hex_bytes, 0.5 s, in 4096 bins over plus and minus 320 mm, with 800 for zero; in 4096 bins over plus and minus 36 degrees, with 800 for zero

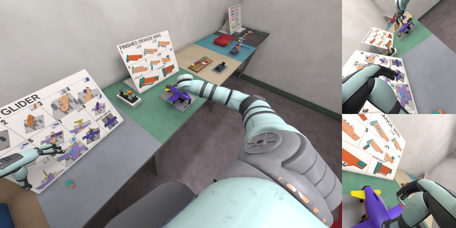R 80 481 613, -4 94 33, 14 -32 94, 57, tips 13 5 104, 18 74 105, 3 74 105. L -354 415 108, 0 100 0, -29 0 -96, 81, tips 13 14 101, 18 -93 102, 3 -94 103. Base. Head -34 46. Camera 1382, 5 78 63, 100 -6 0

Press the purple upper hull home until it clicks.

80080080080080080090B9159DF71681C90578B80094D795800800800800800800000800800800800800800800800800800800800800800
